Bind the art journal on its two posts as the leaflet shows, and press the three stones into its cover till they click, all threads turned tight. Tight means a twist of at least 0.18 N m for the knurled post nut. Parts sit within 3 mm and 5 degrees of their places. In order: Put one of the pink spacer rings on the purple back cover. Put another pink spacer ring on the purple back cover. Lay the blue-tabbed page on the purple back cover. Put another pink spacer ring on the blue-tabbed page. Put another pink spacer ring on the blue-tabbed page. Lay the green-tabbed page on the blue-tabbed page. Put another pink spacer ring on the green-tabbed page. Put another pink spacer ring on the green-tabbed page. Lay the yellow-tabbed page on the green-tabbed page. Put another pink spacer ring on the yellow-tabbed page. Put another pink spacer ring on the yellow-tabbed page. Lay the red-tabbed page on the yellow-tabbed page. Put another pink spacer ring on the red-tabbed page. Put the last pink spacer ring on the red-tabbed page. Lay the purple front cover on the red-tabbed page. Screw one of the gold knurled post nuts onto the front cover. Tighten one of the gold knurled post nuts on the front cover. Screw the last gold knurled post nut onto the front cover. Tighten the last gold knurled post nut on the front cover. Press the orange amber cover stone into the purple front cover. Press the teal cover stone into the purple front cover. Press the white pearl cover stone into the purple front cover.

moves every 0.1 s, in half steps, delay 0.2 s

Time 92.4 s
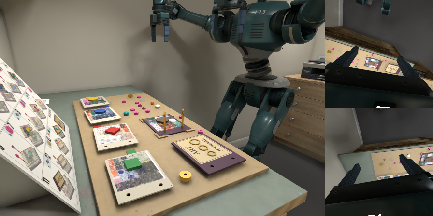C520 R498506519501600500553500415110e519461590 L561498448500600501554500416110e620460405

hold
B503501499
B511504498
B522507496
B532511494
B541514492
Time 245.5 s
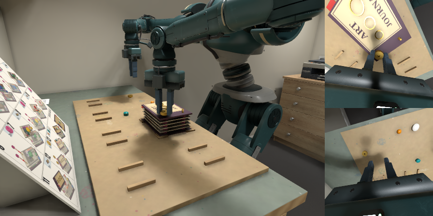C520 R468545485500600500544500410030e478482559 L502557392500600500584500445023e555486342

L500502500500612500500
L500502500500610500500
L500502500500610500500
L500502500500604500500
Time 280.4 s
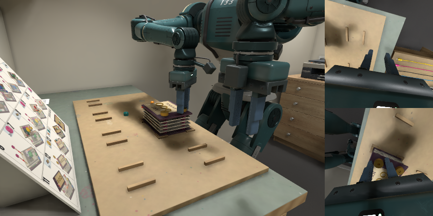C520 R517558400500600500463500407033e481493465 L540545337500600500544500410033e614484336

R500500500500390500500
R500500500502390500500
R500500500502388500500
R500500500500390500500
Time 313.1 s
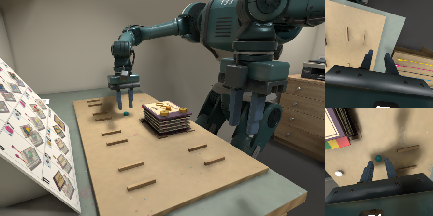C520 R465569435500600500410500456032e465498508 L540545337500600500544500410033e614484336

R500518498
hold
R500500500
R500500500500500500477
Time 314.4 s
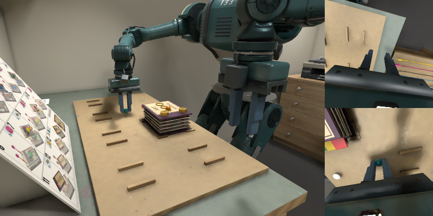C520 R465569435500600500410500456019e465499508 L540545337500600500544500410033e614484336

R565442467
R583470457e505484446
R591492452500502500500e509492439
R593506452e513504435
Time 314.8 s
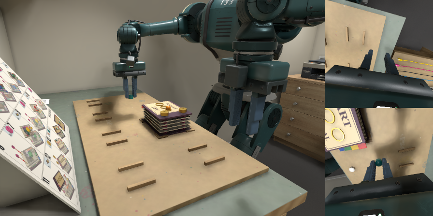C520 R473554431500600500410500456019e464493505 L540545337500600500544500410033e614484336

R587510454
R570506461
R550506475
R526504487
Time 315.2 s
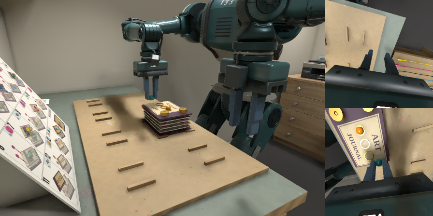C520 R493554420500600500410500457019e467493490 L540545337500600500544500410033e614484336

R508502497
R500500500
hold
hold
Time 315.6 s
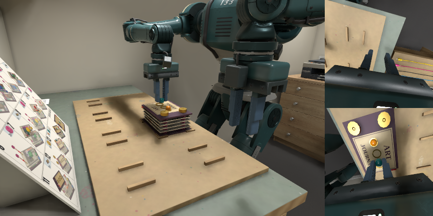C520 R500555417500600500410500457019e469494485 L540545337500600500544500410033e614484336

R505502491
R508504483
R511506479
R511506481
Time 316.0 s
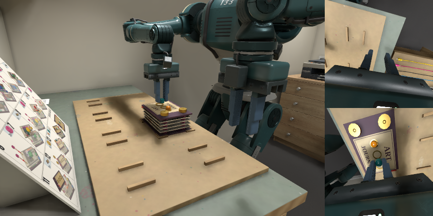C520 R501555416500600500410500457019e470494484 L540545337500600500544500410033e614484336

R506506489
R501508496
R500508500
R500506502
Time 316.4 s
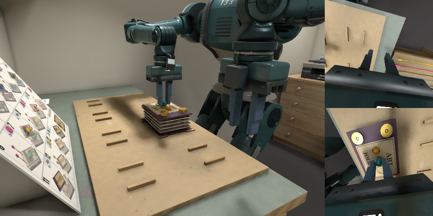C520 R502556413500600500410500457019e471495480 L540545337500600500544500410033e614484336

R500506500
R500508500
hold
hold
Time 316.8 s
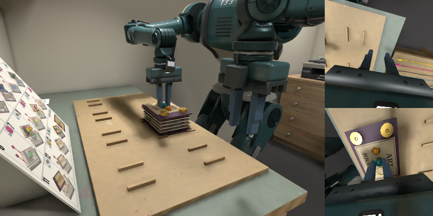C520 R502558413500600500410500457019e472496480 L540545337500600500544500410033e614484336

R500508500
R500512500
R500516500
R500518500
R500518498
hold
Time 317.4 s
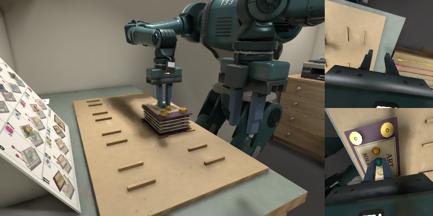C520 R502558413500600500410500457019e472496480 L540545337500600500544500410033e614484336

hold
R500512500
R500506500
R500500500
R500496498
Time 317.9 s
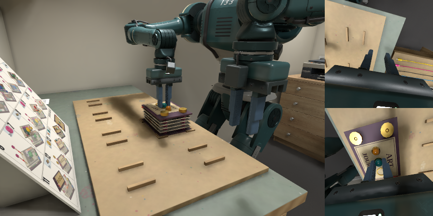C520 R502559413500600500410500457019e472496480 L540545337500600500544500410033e614484336

R500494498
hold
R500496500
hold
R500496500500500500511
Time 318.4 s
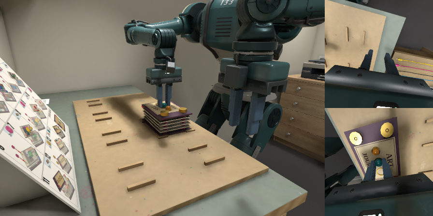C520 R502558413500600500410500457019e472496480 L540545337500600500544500410033e614484336

hold
hold
hold
R500498500
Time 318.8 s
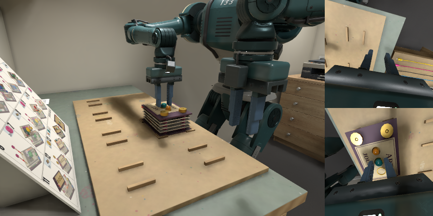C520 R502558413500600500410500457030e472495480 L540545337500600500544500410033e614484336

R500482500
R499466506500500500506
R496464532
R491476561
R488498583
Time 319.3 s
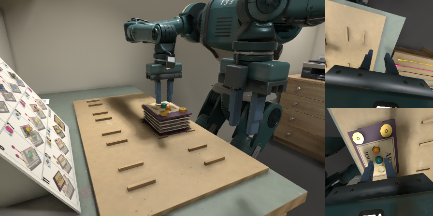C520 R502554413500600500410500457033e471493481 L540545337500600500544500410033e614484336

R487522595
R488536603
R488536601500498500500
R488538599
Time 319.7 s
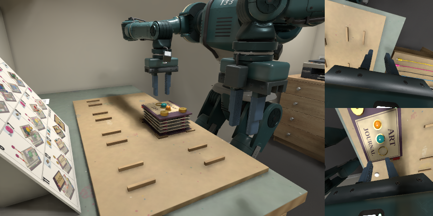C520 R500553430500600500410500457036e466493496 L540545337500600500544500410033e614484336

R487540595
R491540567
R494538540
R498524518
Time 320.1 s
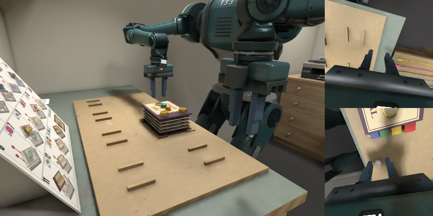C520 R497561452500600499410500456036e465496518 L540545337500600500544500410033e615484336

hold
hold
hold
hold
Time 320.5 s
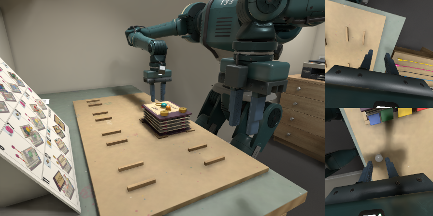C520 R497566457500600500410500456036e466498524 L540545337500600500544500410033e615484336

R500514500
R500530500
R500534500
R500530500
R500518500
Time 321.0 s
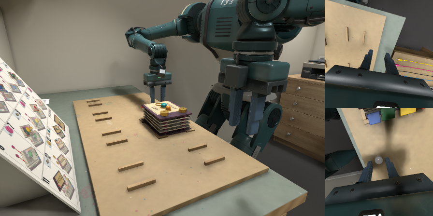C520 R497570457500600500410500456036e466500524 L540545337500600500544500410033e614484336

hold
hold
R500500500500500500476
hold
hold
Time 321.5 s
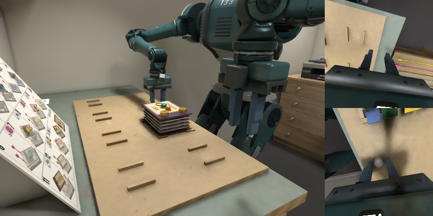C520 R496573457500600500410500456036e466502524 L540545337500600500544500410033e614484336

hold
R500496500
R500480500
R500460498
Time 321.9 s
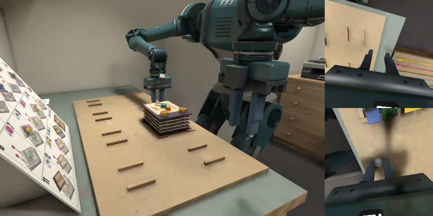C520 R496573457500600500410500456023e466502524 L540545337500600500544500410033e614484336

R500440484
R499428465e489458464
R499436435e489464434
R498452411
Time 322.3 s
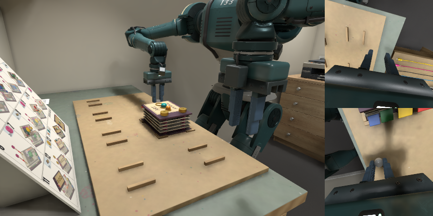C520 R496565456500600500410500457023e465499523 L540545337500600500544500410033e614484336

R498464399500502500500
R497478403500502500500
R499496423
R499512449
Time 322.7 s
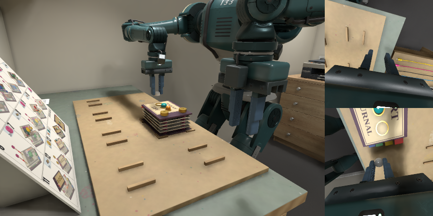C520 R496554438500600501410500457023e464493505 L540545337500600500544500410033e614484336

R499512476
hold
hold
hold
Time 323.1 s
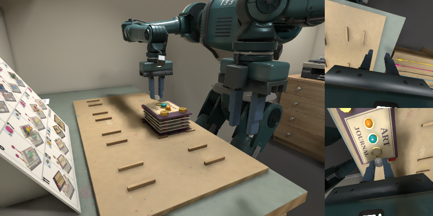C520 R496555426500600501410500457023e466494494 L540545337500600500544500410033e614484336

R506504489
R511506479
R512506475
R511504479
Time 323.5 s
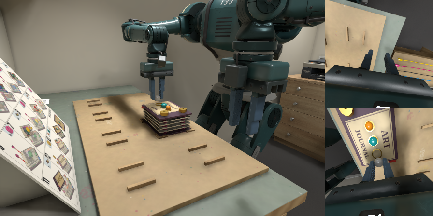C520 R496555424500600500410500457023e467494493 L540545337500600500544500410033e614484336

R508506487
R503508496
R500508500
R500506500
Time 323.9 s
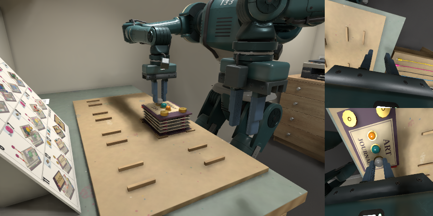C520 R498557421500600500410500457023e468495489 L540545337500600500544500410033e614484336

R500506500
R500508500
hold
hold
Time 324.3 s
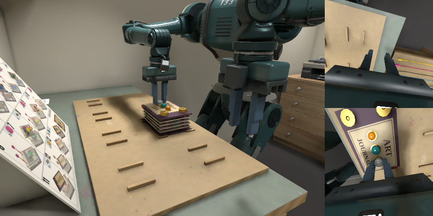C520 R498558421500600500410500457023e468495489 L540545337500600500544500410033e614484336

R500510500
R500514500
R500518500
R498520500
R500520500
hold
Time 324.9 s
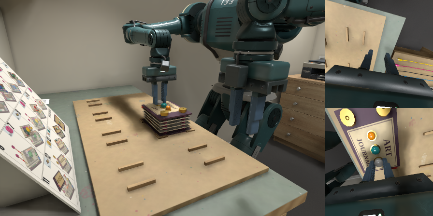C520 R498558421500600500410500457023e468496489 L540545337500600500544500410033e614484336

hold
R500514500
R500508500
R500502500
R500496500
hold
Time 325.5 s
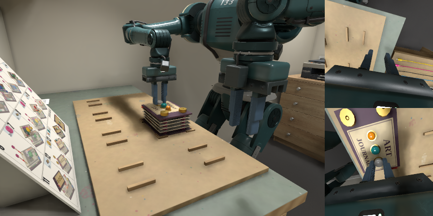C520 R498558421500600500410500457023e468496489 L540545337500600500544500410033e614484336

hold
hold
R500496500500500500511
hold
hold
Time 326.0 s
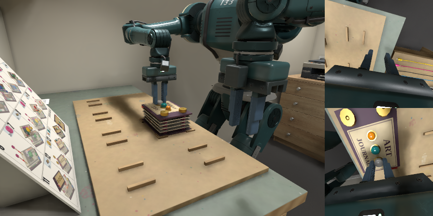C520 R498558421500600501410500457023e468496489 L540545337500600500544500410033e614484336

hold
R500490500
R500472500
R494460517500500500526
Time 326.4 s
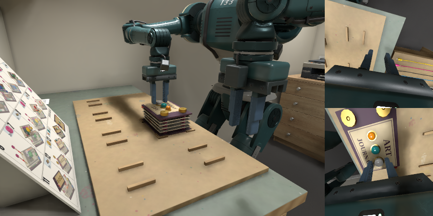C520 R498557421500600501410500457034e468495489 L540545337500600500544500410033e614484336

R483460548
R473464575
R467474590
R464478598500500500500
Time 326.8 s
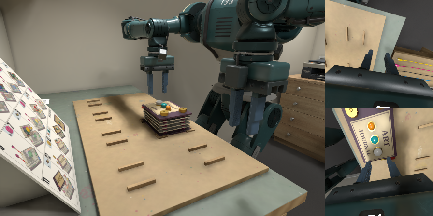C520 R496549428500600500410500457048e466491494 L540545336500600500544500410033e614484336

R464478600
R466478600
R466480598
R467482588
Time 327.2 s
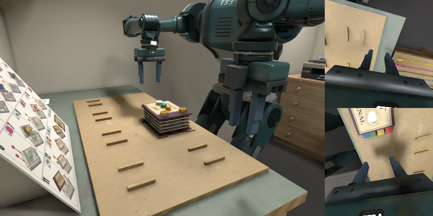C520 R488544449500600499410500457060e464488517 L540545337500600500544500410033e615484336

R476486567e520484573
R486492540
R494498517
hold
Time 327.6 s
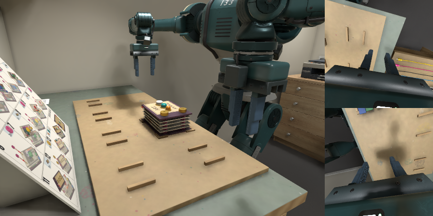C520 R482540466500600500409500457060e468485538 L540545337500600500544500410033e615484336

hold
R500500498
hold
hold
hold
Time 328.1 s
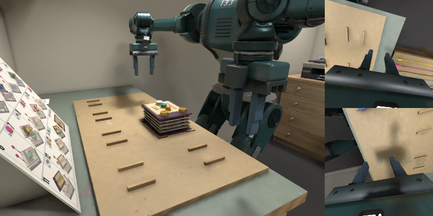C520 R482540467500600500410500457060e468485540 L540545337500600500544500410033e615484336

hold
hold
hold
hold
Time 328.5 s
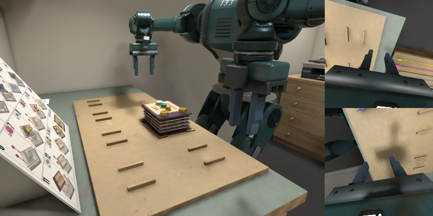C520 R482540467500600500410500457060e468485540 L540545337500600500544500410033e615484336

hold
hold
hold
